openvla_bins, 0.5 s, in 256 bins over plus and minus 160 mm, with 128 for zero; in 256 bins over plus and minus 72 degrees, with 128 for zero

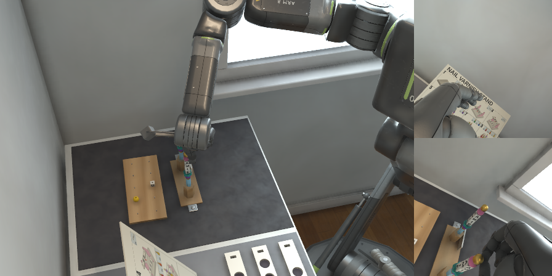R -37 50 1271, 1 71 71, 5 -71 70, 0, tips 16 41 105, 20 50 107, 7 45 62, -11 43 56, -22 42 51. L 229 216 773, -64 -40 65, 76 -47 45, 96, tips 15 12 123, 21 -106 124, 4 -106 125, -13 -107 122, -28 -104 102. Base. Camera 1088, 0 -71 -71

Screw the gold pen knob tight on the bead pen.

124 124 127 128 134 134 1 129 129 128 128 128 128 128 128 128 128 128 128 128 128 128 128 129 128 128 128 128 255 128 128 128 128 128 128 128 128 128 128 128 128 128 128 128 128 128 128
